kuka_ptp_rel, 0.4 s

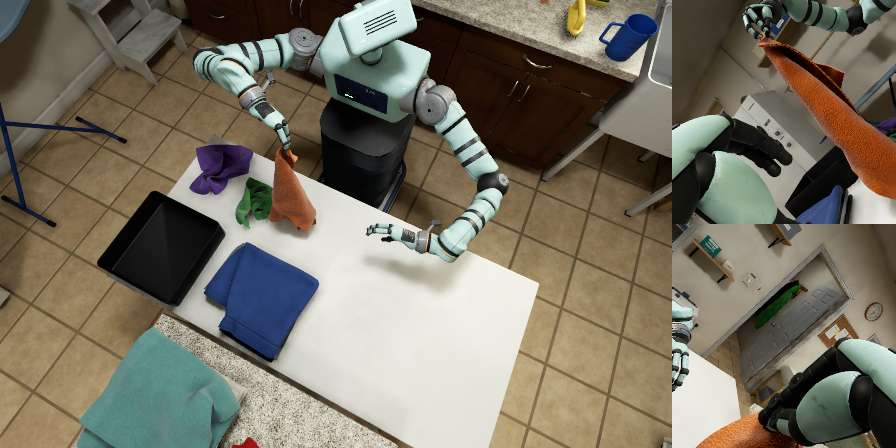R joints 105 61 -41 97 125 -67 21, 521 -31 1222, 21 45 -87, 36 79 50, 0, tips 11 37 104, 17 35 103, 3 44 106. L joints 40 69 -12 91 164 -71 -49, 541 253 983, 19 -68 -70, -19 68 -71, 54, tips 13 -6 105, 18 -72 106, 3 -73 106. Torso joints 159. Base. Camera 940 309 2014, -34 -16 -93, -46 89 1

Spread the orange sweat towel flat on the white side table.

R: PTP_REL {A1 -0.07, A2 0.05, A3 0.04, A4 0.05, A5 0.01, A6 0.01, A7 -0.04}
L: PTP_REL {A1 0.07, A2 0.02, A3 0.03, A4 0.01, A5 -0.01, A6 -0.01, A7 0.09}
L: GRIP(54.4)
